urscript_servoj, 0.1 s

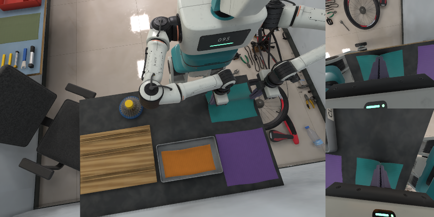R joints 96 19 -98 121 -88 80 11, 313 -18 45, 0 4 -100, -100 1 0, 2. L joints 118 53 -124 135 -85 69 -15, 316 198 45, 0 -4 -100, 100 -2 0, 2. Torso joints 369. Base. Camera 604 -306 939, -32 2 -95, 15 99 -3
servoj([1.6800, 0.3348, -1.7048, 2.1038, -1.5424, 1.3932, 0.1974]) # right
rq_move(250) # right
servoj([2.0644, 0.9267, -2.1569, 2.3618, -1.4778, 1.2063, -0.2555]) # left
rq_move(250) # left
set_torso([0.369])
set_base([0.000, 0.000, 0.0000])

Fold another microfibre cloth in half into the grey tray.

servoj([1.7152, 0.3381, -1.6610, 2.1005, -1.4827, 1.4265, 0.1881]) # right
rq_move(255) # right
servoj([2.1078, 0.9386, -2.1152, 2.3539, -1.3953, 1.2549, -0.2844]) # left
rq_move(253) # left
set_base([0.000, 0.000, 0.0001])
